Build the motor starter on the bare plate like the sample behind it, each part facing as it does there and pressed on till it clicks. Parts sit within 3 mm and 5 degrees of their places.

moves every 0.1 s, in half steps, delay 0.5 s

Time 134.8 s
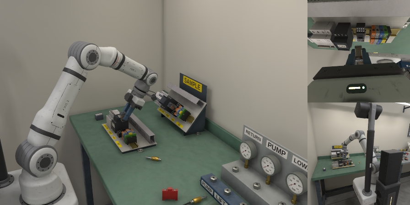C521 R462654584447584488543515411020e436562530

hold
hold
R500512500
R499522502
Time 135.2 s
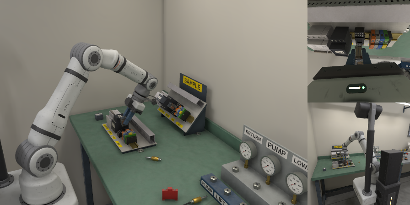C521 R462657584447584488544515411020e436563531

R499526502
R498522499
R499514497
R499508497
R498504495
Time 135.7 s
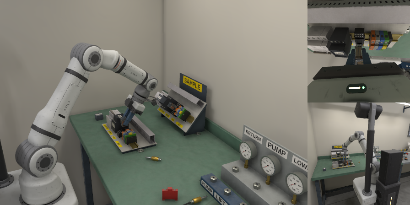C521 R462659584448584488543515411020e437563531

R495502491497500501500
R496502494489500504500
R499500497480500506500
R500502500472500509500
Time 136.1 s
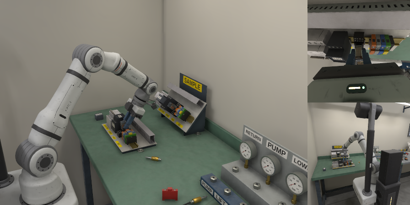C521 R462663584448584488543515411020e438564532

R501504503472498509500
hold
R499502502492500503500
hold
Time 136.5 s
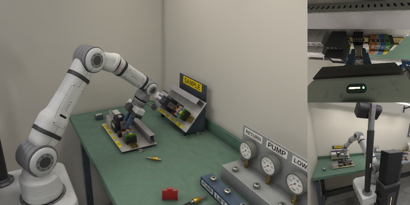C521 R462663583446582483543510410020e439566534

R499500502500500500500
hold
hold
R496510498
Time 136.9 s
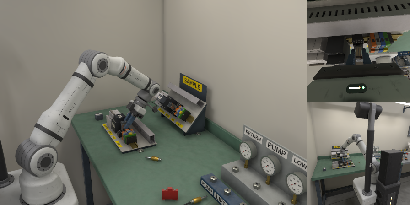C521 R462663584443577472543500410020e441572539

R495518497
R493526497
R491532496
R489532495
